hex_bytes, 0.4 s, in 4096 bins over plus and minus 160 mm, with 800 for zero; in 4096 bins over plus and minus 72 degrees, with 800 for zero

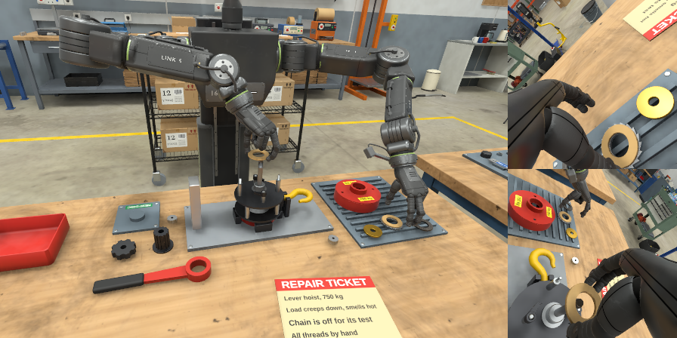R 30 308 634, -1 100 0, 90 1 -44, 45, tips 13 6 105, 20 63 105, 6 64 105, -8 35 47, -18 35 43. L 393 444 605, 0 100 -1, -25 0 97, 76, tips 13 5 104, 20 -84 105, 6 -84 105, -9 -33 56, -18 -33 50. Base. Camera 508, 2 49 87, 100 -4 0

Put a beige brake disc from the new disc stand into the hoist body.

802804A51800800800A028008008008008008008008008008008008008008008008008008008008008000EB800800800800800800800800800800800800800800800800800800
